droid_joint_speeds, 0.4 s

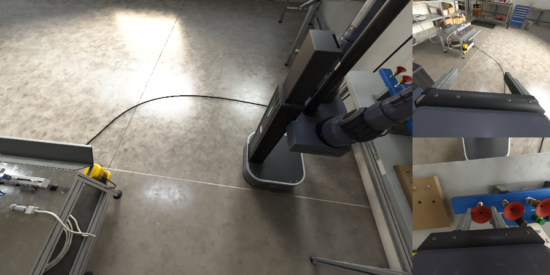R joints -50 21 -38 105 -4 62 16, 404 -127 125, 0 5 -100, 1 100 5, 43. L joints 113 -11 11 101 -58 89 -69, -169 476 297, -86 -32 -41, -35 94 0, 110. Torso joints 484. Base. Camera -504 -668 735, -7 49 -87, 99 14 0

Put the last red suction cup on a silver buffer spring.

[-0.01, -0.01, 0.00, -0.01, 0.00, 0.02, 0.00, 0.47, -0.26, -0.14, -0.10, 0.00, 0.35, 0.09, 0.00, 0.35, -0.001, 0.000, 0.000, 0.000]
